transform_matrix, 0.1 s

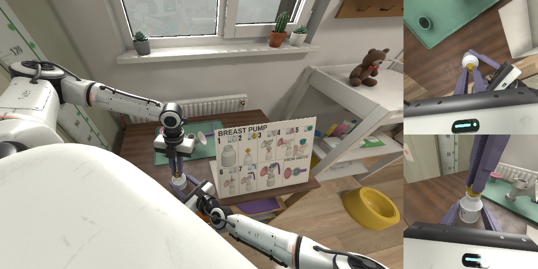R 304 316 32, 13 93 -36, 99 -13 0, 59. L 302 307 108, -15 -7 -99, 45 -89 0, 15. Base. Head 38 46. Camera 133 50 627, 55 43 -72, 62 -79 0
right matrix: 0.047 0.991 0.127 0.304 0.355 -0.135 0.925 0.316 0.934 0.001 -0.358 0.032; gripper: 0.059
left matrix: 0.879 0.451 -0.155 0.302 0.445 -0.893 -0.073 0.307 -0.171 -0.005 -0.985 0.108; gripper: 0.015
base: 0.000 0.000 0.000
head: 0.664 0.801

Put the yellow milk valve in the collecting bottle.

right matrix: 0.046 0.991 0.126 0.304 0.355 -0.135 0.925 0.316 0.934 0.002 -0.358 0.031; gripper: 0.049
left matrix: 0.880 0.450 -0.153 0.302 0.444 -0.893 -0.073 0.307 -0.169 -0.004 -0.986 0.102; gripper: 0.009
